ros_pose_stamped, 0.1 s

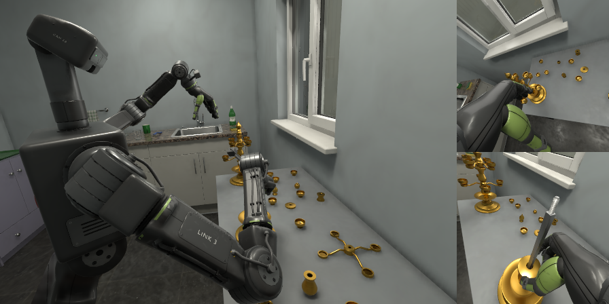R 508 -64 180, -4 42 -91, 99 11 1, 27, tips 16 18 124, 15 74 125, 6 45 62, -10 43 56, -22 42 51. L 528 256 449, -10 -3 -100, -100 -3 10, 96, tips 15 12 123, 21 -106 124, 4 -106 125, -13 -107 122, -28 -104 102. Base. Camera 5 -625 572, 56 78 -28, 80 -60 -8
right_pose: {position: {x: 0.5077, y: -0.0641, z: 0.1796}, orientation: {x: -0.652, y: -0.727, z: -0.145, w: 0.157}}
right_gripper: {position: 0.0268}
right_thumb: {thumb_x: 0.0163, thumb_y: 0.0175, thumb_z: 0.1244}
right_index: {index_x: 0.0147, index_y: 0.0740, index_z: 0.1253}
right_middle: {middle_x: 0.0064, middle_y: 0.0447, middle_z: 0.0624}
right_ring: {ring_x: -0.0103, ring_y: 0.0432, ring_z: 0.0559}
right_little: {little_x: -0.0221, little_y: 0.0419, little_z: 0.0505}
left_pose: {position: {x: 0.5282, y: 0.2559, z: 0.4490}, orientation: {x: 0.716, y: -0.697, z: -0.024, w: 0.044}}
left_gripper: {position: 0.0960}
left_thumb: {thumb_x: 0.0151, thumb_y: 0.0120, thumb_z: 0.1231}
left_index: {index_x: 0.0211, index_y: -0.1056, index_z: 0.1242}
left_middle: {middle_x: 0.0040, middle_y: -0.1062, middle_z: 0.1253}
left_ring: {ring_x: -0.0125, ring_y: -0.1069, ring_z: 0.1215}
left_little: {little_x: -0.0281, little_y: -0.1044, little_z: 0.1022}
base: {forward: 0.0000, left: 0.0000, turn_left: 0.000}

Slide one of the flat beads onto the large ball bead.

right_pose: {position: {x: 0.5074, y: -0.0642, z: 0.1575}, orientation: {x: -0.653, y: -0.727, z: -0.145, w: 0.156}}
right_gripper: {position: 0.0113}
right_thumb: {thumb_x: 0.0180, thumb_y: 0.0315, thumb_z: 0.1224}
right_index: {index_x: 0.0165, index_y: 0.0598, index_z: 0.1224}
right_middle: {middle_x: 0.0064, middle_y: 0.0447, middle_z: 0.0623}
right_ring: {ring_x: -0.0106, ring_y: 0.0426, ring_z: 0.0557}
right_little: {little_x: -0.0217, little_y: 0.0419, little_z: 0.0504}
left_pose: {position: {x: 0.5282, y: 0.2561, z: 0.4489}, orientation: {x: 0.716, y: -0.697, z: -0.024, w: 0.043}}
base: {forward: -0.0001, left: -0.0001, turn_left: 0.000}
